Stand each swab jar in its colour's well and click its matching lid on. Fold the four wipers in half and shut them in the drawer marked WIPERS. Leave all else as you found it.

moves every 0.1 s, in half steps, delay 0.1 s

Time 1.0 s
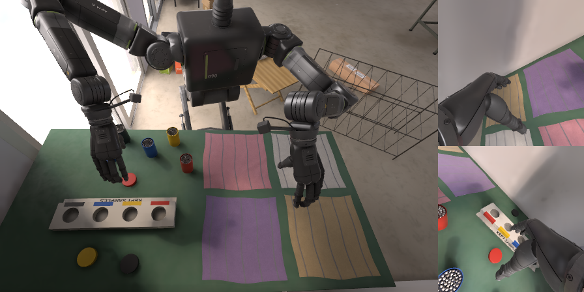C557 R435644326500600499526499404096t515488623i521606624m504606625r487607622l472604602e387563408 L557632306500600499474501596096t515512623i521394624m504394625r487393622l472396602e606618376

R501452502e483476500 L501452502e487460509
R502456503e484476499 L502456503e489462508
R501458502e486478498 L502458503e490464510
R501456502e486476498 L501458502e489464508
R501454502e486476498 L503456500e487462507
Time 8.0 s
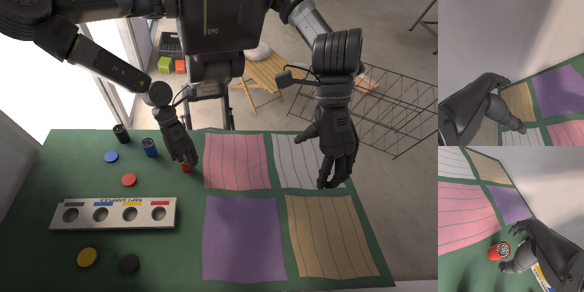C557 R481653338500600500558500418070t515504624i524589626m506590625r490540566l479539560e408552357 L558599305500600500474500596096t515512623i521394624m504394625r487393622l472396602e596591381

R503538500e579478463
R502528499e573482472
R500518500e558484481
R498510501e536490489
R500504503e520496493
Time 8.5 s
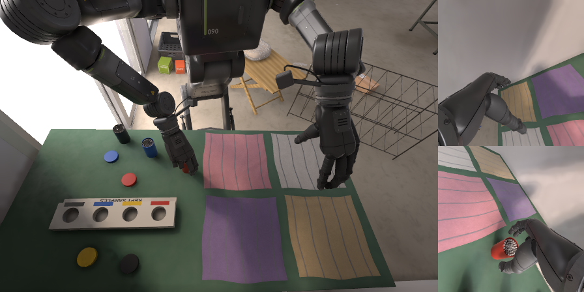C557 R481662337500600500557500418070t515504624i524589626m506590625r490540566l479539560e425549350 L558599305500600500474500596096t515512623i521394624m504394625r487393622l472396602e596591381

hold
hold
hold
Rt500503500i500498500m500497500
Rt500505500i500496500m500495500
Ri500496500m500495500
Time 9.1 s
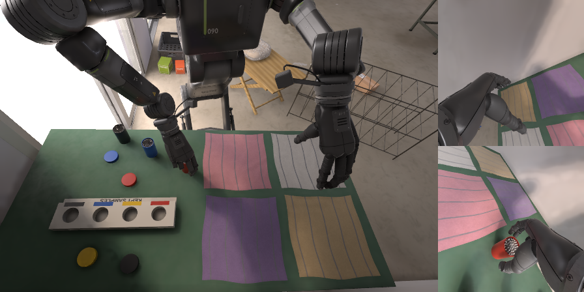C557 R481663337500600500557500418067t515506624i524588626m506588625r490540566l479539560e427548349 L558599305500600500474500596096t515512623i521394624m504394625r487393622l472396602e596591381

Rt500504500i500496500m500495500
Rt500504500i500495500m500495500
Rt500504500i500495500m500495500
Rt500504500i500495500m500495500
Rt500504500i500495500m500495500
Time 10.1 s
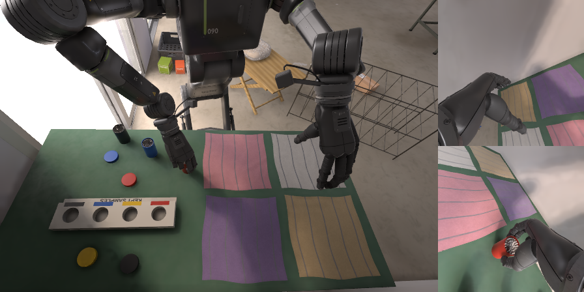C557 R481663337500600500557500418040t515517625i524573626m506572625r490540566l479539560e427548349 L558599305500600500474500596096t515512623i521394624m504394625r487393622l472396602e596591381

Rm500495500
Rt500507499i499496499m500499499r500500499
Rt501514498i499493498m500498498r500500497l500500498
Rt500511499i499495499m500498499
Rt501511499i499494499m500496499r500500497l501500497
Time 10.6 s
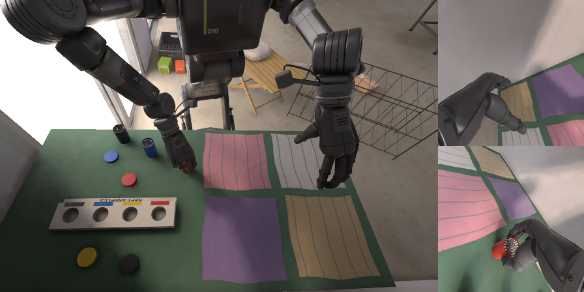C557 R481663337500600500557500418038t515518624i524571625m506570625r490540564l479539559e427548349 L558599305500600500474500596096t515512623i521394624m504394625r487393622l472396602e596591381

Rr500500497
Ri499493499r500500497l501501497
Rt501511498r500500497
Rt501512498r500500497l500500498
R501494502m500495499l500500498
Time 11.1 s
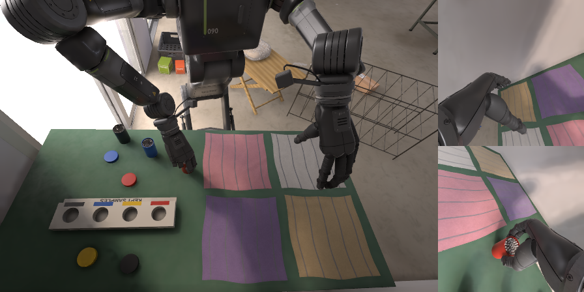C557 R481663337500600500557500418038t515518625i524571626m506570625r490540560l479540555e427548349 L558599305500600500474500596096t515512623i521394624m504394625r487393622l472396602e596591381

R501488502i499492498m500495498r500501497l500500498
R501478502t501512498l500501498e483490510
R500466503t501513498e470482516
R499450498r499501499l500501499e461472525
R498434494500502500500m500495499l500501499e462460532
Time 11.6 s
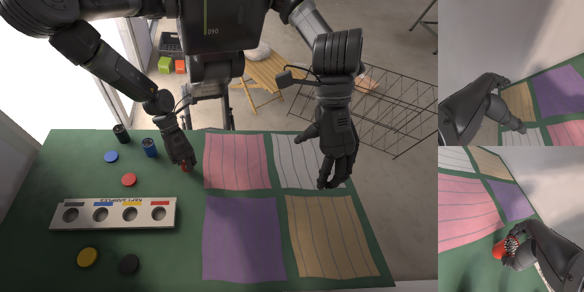C557 R481658337500600500557500418037t515518624i524571625m506570625r490541557l479540552e424546351 L558599305500600500474500596096t515512623i521394624m504394625r487393622l472396602e596591381

R491438474500510500500t502514498r500501499e462464532
R480454448500518500500r500502499e465480527
R469474426500526500500t502515497l500501500e467498519
R465488417500528500500t501515497i499492498m500494498e484502509
R463494413500530500500i499491498
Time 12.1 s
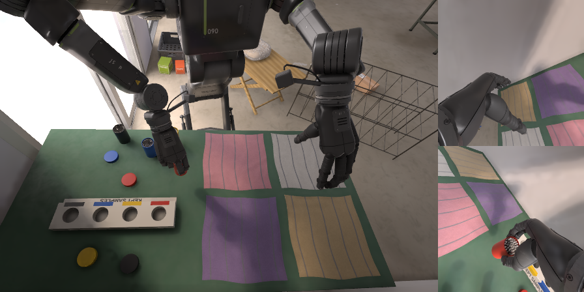C557 R476647326500600500546500411037t515518624i524571625m506570625r490543556l478542551e415540358 L558599305500600500474500596096t515512623i521394624m504394625r487393622l472396602e596591381

R464496412498530501500e508502494
R466494414498530501500e504510492
R465496417498530501500
R465498420498530501500e511514487
R469498426498526501500e515514487
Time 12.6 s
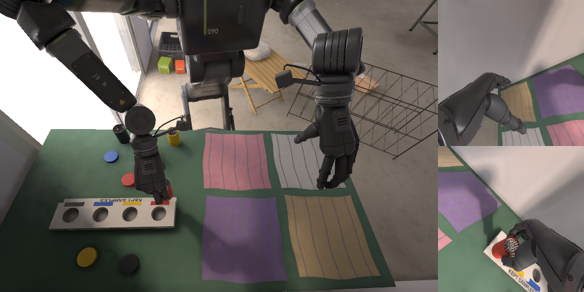C557 R467647304500600500521500402037t515518624i524571625m506570625r490543556l478542551e416541356 L558599305500600500474500596096t515512623i521394624m504394625r487393622l472396602e596591381

R477508443500520500500
R487520465500512500500
R495528486
R499522496
R501512502
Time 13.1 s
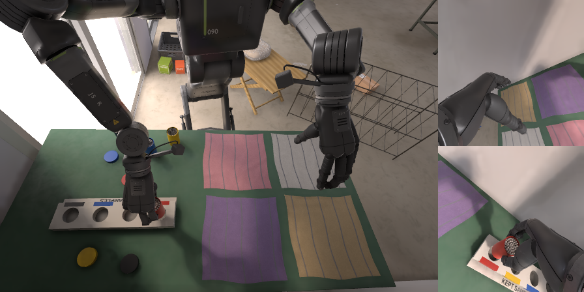C557 R463652293500600501509501400037t515518624i524571625m506570625r490543556l478542551e419546353 L558599305500600500474500596096t515512623i521394624m504394625r487393622l472396602e596591381

hold
hold
hold
R502500503
R501504504
R499508506
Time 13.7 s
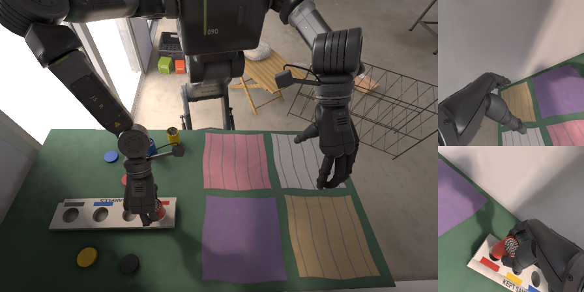C557 R463653293500600500509500400037t515518624i524571625m506570625r490543556l478542551e419547352 L558599305500600500474500596096t515512623i521394624m504394625r487393622l472396602e596591381

R500510507
R502510506
R502506506
R502502503
hold
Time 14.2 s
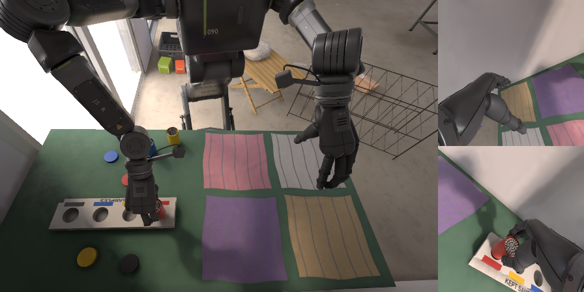C557 R462656294500600500509500400037t515518624i524571625m506570625r490543556l478542551e418550352 L558599305500600500474500596096t515512623i521394624m504394625r487393622l472396602e596591381

hold
hold
R500498503e506496498
Re506496498
R500500503
R500502503500498500500e508498497
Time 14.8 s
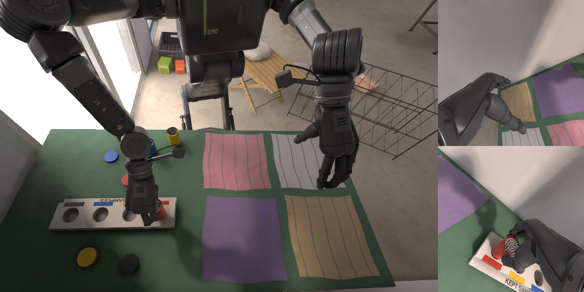C557 R462656294500600500509500400037t515518624i524571625m506570625r490543556l478542551e419550352 L558599305500600500474500596096t515512623i521394624m504394625r487393622l472396602e596591381

R501506504500494500500e511500495
R502508503498490501500e515498494
R501510502500490500500e517498493
R500510500499488498500e521496492
R501508502499488498500e524492493
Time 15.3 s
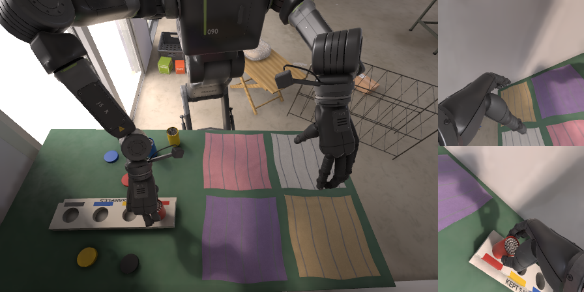C557 R462659294499600500515500401037t515518624i524571625m506570625r490543556l478542551e421549351 L558599305500600500474500596096t515512623i521394624m504394625r487393622l472396602e596591381

R501510504500490500500e524496493
R502506503500492500500e520498493
R501504502500492500500e520498493
R500502503
R500502503
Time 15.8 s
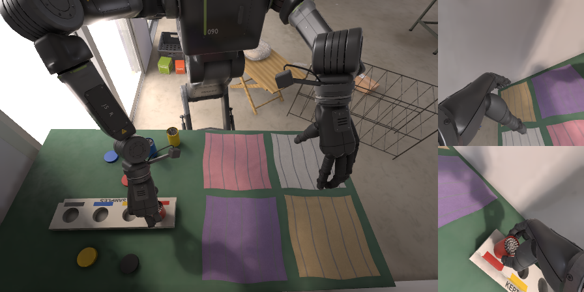C557 R462661294500600500523500403037t515518624i524571625m506570625r490543556l478542551e426548349 L558599305500600500474500596096t515512623i521394624m504394625r487393622l472396602e596591381

hold
R501498502
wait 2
Rt501508499i500496499m500497499
Rt500501500i500500501m500499500
Rt500499500i500501500m500501500
Rt500499500i500501500m500502500
Rt500498500i500502500m500502500
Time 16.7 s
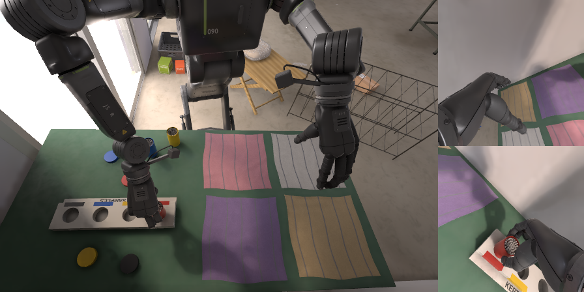C557 R462662294500600500524500403040t515517624i524572626m506571625r490543556l478542551e427548349 L558599305500600500474500596096t515512623i521394624m504394625r487393622l472396602e596591381

Rt500497500i500503500m500503500
Rt500493500i500509500m500510500r500498504l501498502
Rt500488500i500513500m500515500r500499503l500499503
Ri500512500m500514500r500498506l501498505
Rt500495500r500500504l500499504
Rr500500504l500500502
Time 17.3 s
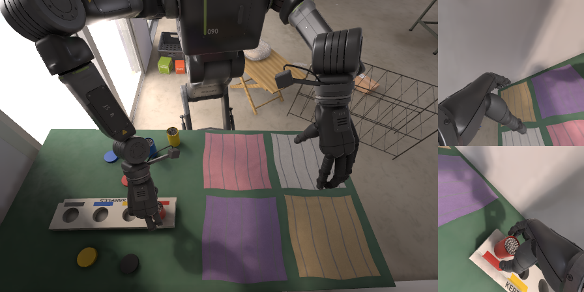C557 R462662294500600500524500403066t515505625i524586626m506586625r490542560l478540554e426548349 L558599305500600500474500596096t515512623i521394624m504394625r487393622l472396602e596591381

Rr500500502l500500502
Rr500500502
Rr500500502
Rl501500501
Rr500499501l501500501
Rr500499501
Rl500499501
R501492502
R502484503
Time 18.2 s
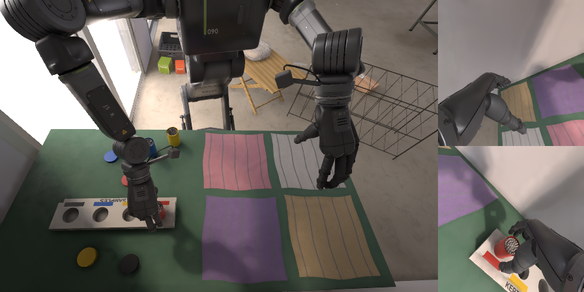C557 R462662294500600500524500403070t515504625i524589626m506589625r490540566l479539559e426548349 L558599305500600500474500596096t515512623i521394624m504394625r487393622l472396602e596591381

R502470503
R502458503498498501500
R502442503e497458517
R500434510500496500500e487454524
R490436531500490500500e461456535
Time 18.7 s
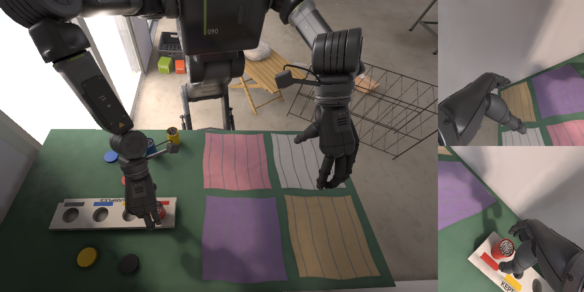C557 R462654294500600499525499403070t515504625i524589626m506589625r490540566l479539559e426542351 L558599305500600500474500596096t515512623i521394624m504394625r487393622l472396602e596591381

R483448559501480502500e435466546
R476470581501472502500e414488552
R475488589502468499500e412504553
R475498592502468499500e422506553
R473498593500466500500e433502555
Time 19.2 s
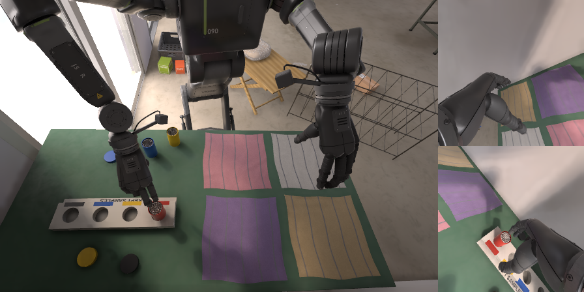C557 R458644308500600500541500409070t515504625i524589626m506589625r490540566l479539559e410536363 L558599305500600500474500596096t515512623i521394624m504394625r487393622l472396602e596591381

R475498592500466500500
R476498593500466500500
R474498595501468502500
R474498595501468502500
R473498593501468502500
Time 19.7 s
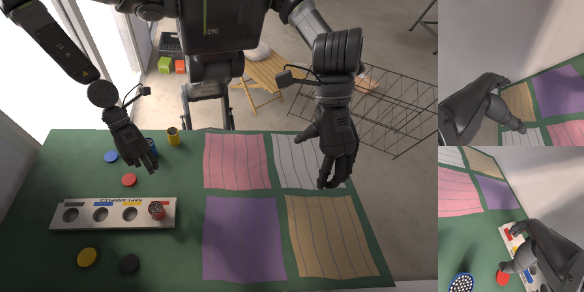C557 R451644331500600499565499424070t515504625i524589626m506589625r490540566l479539559e394536378 L558599305500600500474500596096t515512623i521394624m504394625r487393622l472396602e596591381

R473502590503468500500
R475520582503470500500
R480542568501476502500
R489560543500486500500
R494564516500494500500
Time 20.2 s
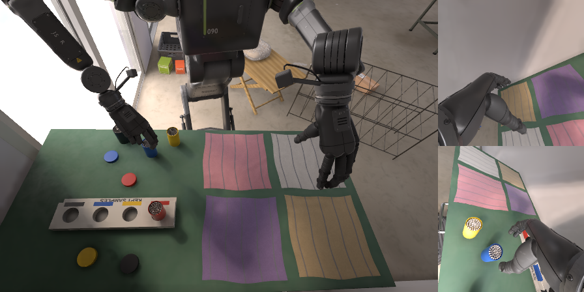C557 R445648351500600500582500443070t515504625i524589626m506589625r490540566l479539559e385539390 L558599305500600500474500596096t515512623i521394624m504394625r487393622l472396602e596591381

R498560501
R500546500
R501530502
R502518503
hold
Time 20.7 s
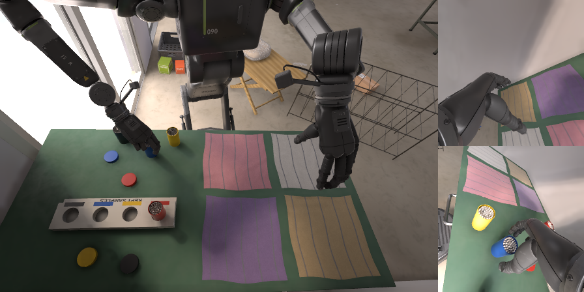C557 R444662353500600500584500446070t515504625i524589626m506589625r490540566l479539559e381553388 L558599305500600500474500596096t515512623i521394624m504394625r487393622l472396602e596591381

hold
R500498500
hold
hold
Rt500504500i500497500m500495500
hold
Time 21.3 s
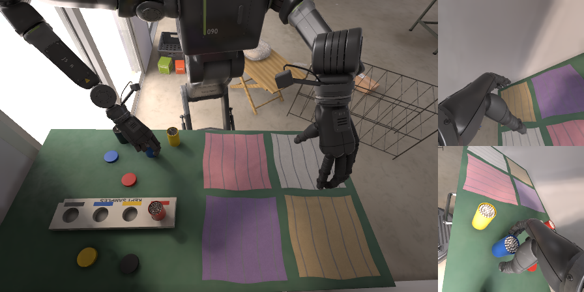C557 R444663353500600500584500446070t515504625i524589626m506589625r490540566l479539559e381554388 L558599305500600500474500596096t515512623i521394624m504394625r487393622l472396602e596591381

Rt500504500i500497500m500495500
Rt500504500i500496500m500495500
Rt500504500m500495500
Rt500504500i500496500m500495500
Rt500504500i500495500m500495500
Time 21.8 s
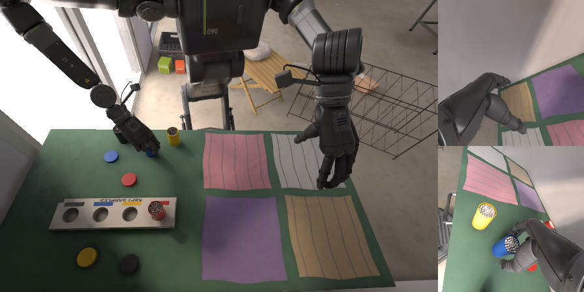C557 R444663353500600500584500446057t515510625i524583626m506581625r490540566l479539559e381554388 L558599305500600500474500596096t515512623i521394624m504394625r487393622l472396602e596591381

Rt500504500m500495500
Rt500504500i500495500m500495500
Rt500504500i500494500m500495500
Rt500504500i500494500m500495500
Rt500504500i500494500m500495500
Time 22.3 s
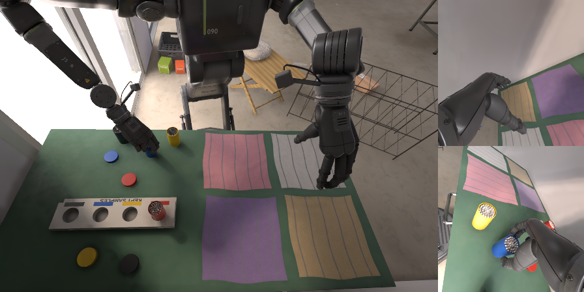C557 R445663353500600500584500446044t515516625i524576626m506573625r490540566l479539559e381554388 L558599305500600500474500596096t515512623i521394624m504394625r487393622l472396602e596591381

Rt500500499i500493500m500495500
Rt500502499i499497499m500499499
Rt501509499i499497499m500498499r500500499l500501499
Rt501516498i499496498m500496498r500500497l501500497
Rt501517497i499493498m500495498l501501497
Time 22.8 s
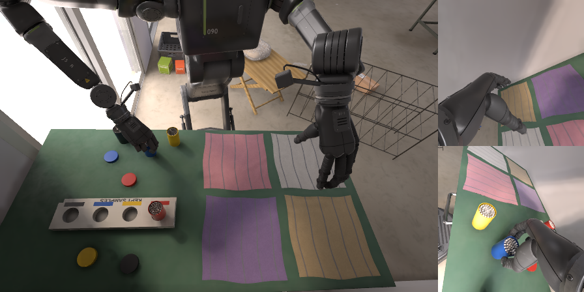C557 R444663353500600500584500446039t515517624i524571626m506569625r490540566l478539559e381554388 L558599305500600500474500596096t515512623i521394624m504394625r487393622l472396602e596591381

Ri499491498m500493498r500500497
Rt501515498r500500497l501500498
Rr500500497l500500498
Rr500500497l500500498
Rt501511498i499494499m500496499r500500497l500500498
